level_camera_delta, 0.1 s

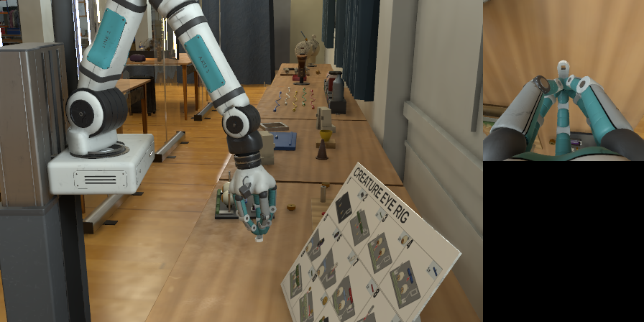R 40 479 1160, 16 99 -5, -45 12 88, 1, tips 0 -7 146, 7 -2 146, 5 6 146, -6 7 146, -8 -2 149. Base. Camera 551, 0 26 96, 100 0 0

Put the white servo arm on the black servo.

R498496518506534494499t500505497i492504495m492493494r506493495l511507493
